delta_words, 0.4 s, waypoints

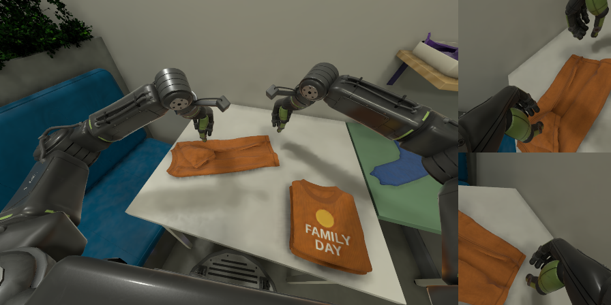R 182 367 447, 0 100 -8, -12 8 99, 19, tips 15 30 124, 21 64 125, 4 64 125, -12 64 122, -28 66 109. L -79 360 390, -2 100 -8, -24 -9 -97, 19, tips 15 -30 124, 21 -63 125, 4 -64 125, -12 -64 122, -28 -66 109. Base. Head 9 49. Camera 492, 0 76 65, 100 0 0

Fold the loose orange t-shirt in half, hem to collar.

R up 5 near 8 tipaway 0 close 1t500499500i500500500m500501500r500500500l500500500 L up 5 near 8 tipaway 0 open 1t500500500i500500500m500500500r500500500l500500500 B501500500 E500500
